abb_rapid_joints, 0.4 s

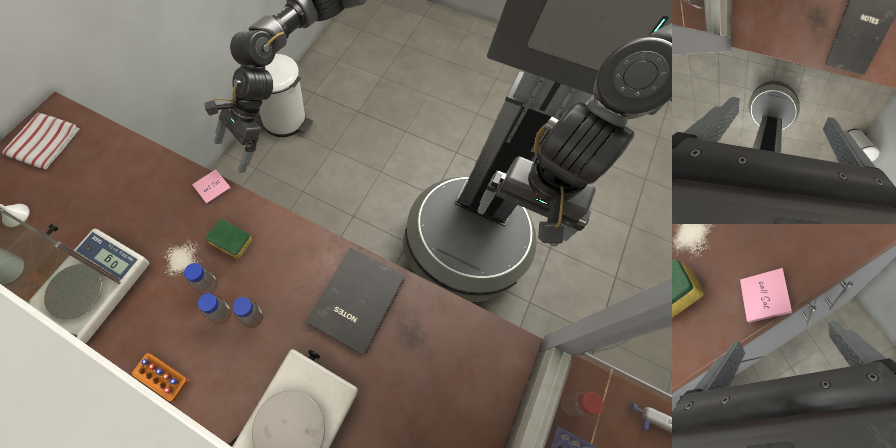R joints 9 64 -4 80 -52 -30 86, 516 -676 55, 53 -21 -82, -37 -93 0, 110. L joints 138 -9 -139 90 -31 47 -167, 527 12 340, 0 0 -100, 0 -100 0, 110. Torso joints 869. Camera 919 -79 952, -36 -25 -90, -50 87 -4
T_ROB_R: MoveAbsJ [8.9,63.8,-4.4,80.4,-51.7,-30.1,86.4], vmax, fine, tool0;
T_ROB_R: g_MoveTo 110.0;
T_ROB_L: MoveAbsJ [137.9,-9.1,-139.2,89.8,-31.1,47.2,-166.8], vmax, fine, tool0;
T_ROB_L: g_MoveTo 110.0;
Set_torso [869.0];

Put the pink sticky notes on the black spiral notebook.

T_ROB_R: MoveAbsJ [28.8,55.2,-14.0,60.5,-48.8,-31.5,71.8], vmax, fine, tool0;
T_ROB_L: MoveAbsJ [138.0,-9.0,-139.1,90.0,-31.1,47.2,-166.7], vmax, fine, tool0;
